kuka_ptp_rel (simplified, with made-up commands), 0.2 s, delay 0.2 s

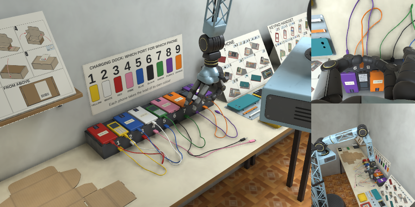R joints 39 63 3 102 -8 15 -93, 563 -367 112, 1 1 -100, 44 90 1, 0, tips 0 -13 158, 30 115 165, 0 6 161, -30 114 165. Torso joints 795. Base. Camera 17 808 822, 52 -71 -48, -83 -55 -8

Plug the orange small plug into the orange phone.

PTP_REL {A1 -1.42, A2 2.05, A3 0.28, A4 -3.14, A5 -0.63, A6 1.40, A7 -0.06}
